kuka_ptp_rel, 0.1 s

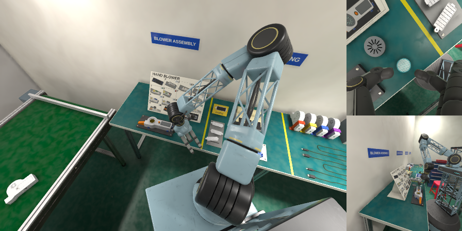R joints 49 58 55 139 86 -59 71, 472 -71 855, 0 -27 -96, -98 -19 5, 48, tips 0 -37 158, 30 123 159, 0 34 160, -30 122 159. Torso joints 570. Camera 12 178 1715, 59 -21 -78, -33 -94 0

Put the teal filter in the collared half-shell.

PTP_REL {A1 -0.08, A2 0.19, A3 -0.25, A4 0.00, A5 -0.35, A6 0.04, A7 0.21}
GRIP(47.4)
